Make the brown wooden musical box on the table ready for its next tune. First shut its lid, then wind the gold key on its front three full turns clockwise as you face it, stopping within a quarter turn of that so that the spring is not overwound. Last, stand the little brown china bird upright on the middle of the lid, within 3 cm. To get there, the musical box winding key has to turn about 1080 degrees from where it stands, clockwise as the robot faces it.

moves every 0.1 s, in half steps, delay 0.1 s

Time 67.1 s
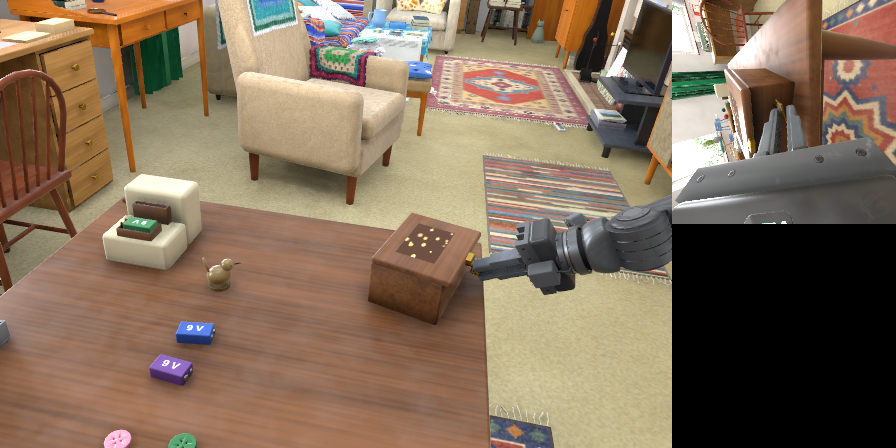C530 R561621427424553538556583497010e692541403

R500508503411562544500e511500495
R500510503411562544500e509498494
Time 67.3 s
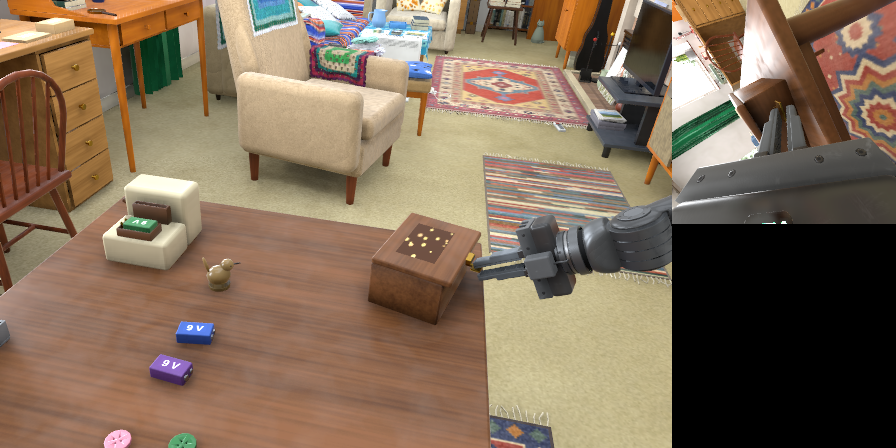C530 R561620427424553538536583458010e693542403

R499510502412562543500e511504495
R497510500412562543500e510502497
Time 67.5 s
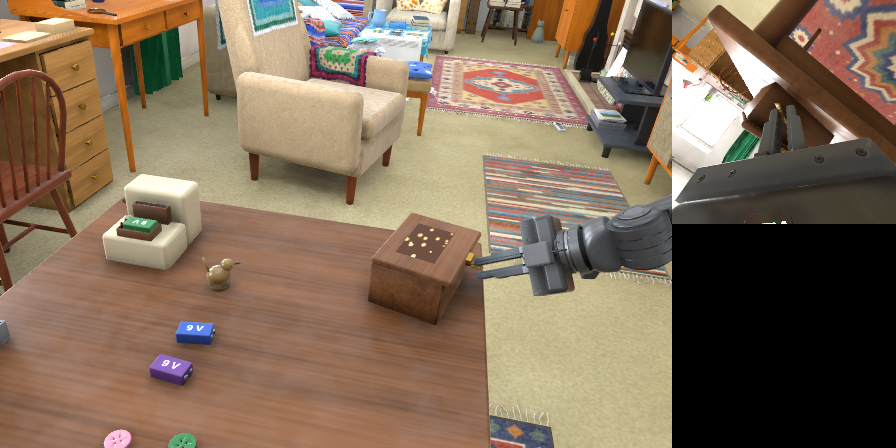C530 R561620428424553538510567427010e693542402

R496508499411562544500e506496495
R497506498413560545500e509500494
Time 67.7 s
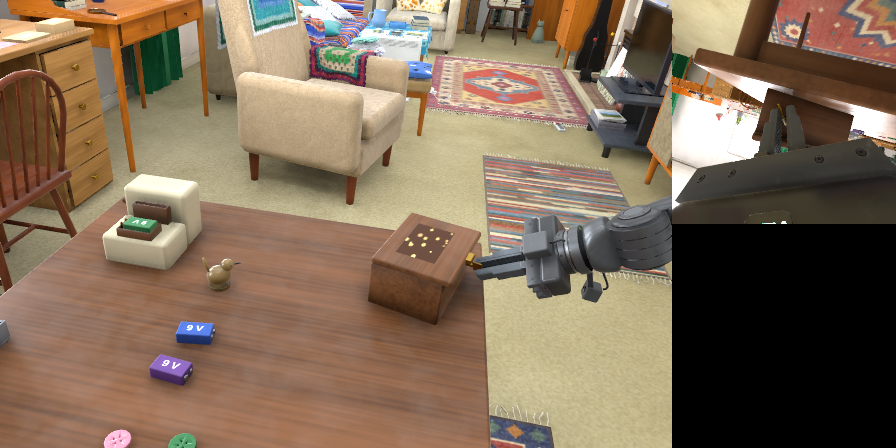C530 R561621428424553538482539410010e693543402

R498506499413560545500e512504494
R497504500413562545500e511502495
